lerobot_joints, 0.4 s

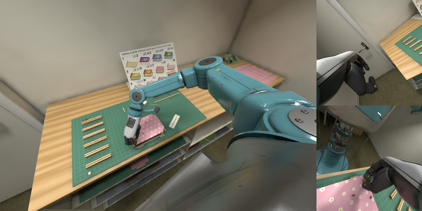R joints 84 39 -103 97 115 -55 -75, 392 -111 58, 1 0 -100, -47 88 -1, 11, tips 15 33 124, 25 59 125, 6 59 125. L joints 77 94 -31 121 95 -91 29, 362 417 408, 0 0 -100, -100 0 0, 13, tips 17 -27 107, 17 -67 108, 6 -44 74. Torso joints 335. Base. Head -37 47. Camera 122 -48 571, 54 -41 -73, -60 -80 0
{"right_j1.pos": 83.6, "right_j2.pos": 39.0, "right_j3.pos": -103.5, "right_j4.pos": 96.6, "right_j5.pos": 115.0, "right_j6.pos": -54.5, "right_j7.pos": -75.1, "right_grip.pos": 12, "right_thumb_x.pos": 15.2, "right_thumb_y.pos": 32.8, "right_thumb_z.pos": 124.2, "right_index_x.pos": 24.6, "right_index_y.pos": 58.9, "right_index_z.pos": 125.2, "right_middle_x.pos": 5.9, "right_middle_y.pos": 59.4, "right_middle_z.pos": 125.3, "left_j1.pos": 77.2, "left_j2.pos": 94.5, "left_j3.pos": -30.6, "left_j4.pos": 121.3, "left_j5.pos": 95.2, "left_j6.pos": -91.2, "left_j7.pos": 29.1, "left_grip.pos": 14, "left_thumb_x.pos": 17.1, "left_thumb_y.pos": -26.9, "left_thumb_z.pos": 106.9, "left_index_x.pos": 17.3, "left_index_y.pos": -66.8, "left_index_z.pos": 108.0, "left_middle_x.pos": 6.3, "left_middle_y.pos": -43.5, "left_middle_z.pos": 74.0, "t1.pos": 335.4, "forward.pos": 0.0, "left.pos": 0.0, "turn_left.pos": 0.0, "pan.pos": -36.9, "tilt.pos": 47.1}

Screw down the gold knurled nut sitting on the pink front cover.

{"right_j1.pos": 91.9, "right_j2.pos": 45.8, "right_j3.pos": -117.6, "right_j4.pos": 112.3, "right_j5.pos": 87.9, "right_j6.pos": -27.2, "right_j7.pos": -20.1, "right_grip.pos": 0, "right_thumb_x.pos": 17.1, "right_thumb_y.pos": 47.8, "right_thumb_z.pos": 119.1, "right_index_x.pos": 22.5, "right_index_y.pos": 50.9, "right_index_z.pos": 122.2, "right_middle_x.pos": 5.9, "right_middle_y.pos": 51.4, "right_middle_z.pos": 121.3, "left_j1.pos": 77.1, "left_j2.pos": 94.5, "left_j3.pos": -30.7, "left_j4.pos": 121.3, "left_j5.pos": 95.1, "left_j6.pos": -91.1, "left_j7.pos": 29.1, "left_grip.pos": 14, "left_thumb_x.pos": 17.0, "left_thumb_y.pos": -27.0, "left_thumb_z.pos": 106.9, "left_index_x.pos": 18.2, "left_index_y.pos": -66.5, "left_index_z.pos": 108.0, "left_middle_x.pos": 6.3, "left_middle_y.pos": -43.6, "left_middle_z.pos": 74.2, "t1.pos": 335.7, "forward.pos": 0.1, "left.pos": 0.1, "turn_left.pos": 0.0, "pan.pos": -36.9, "tilt.pos": 47.1}
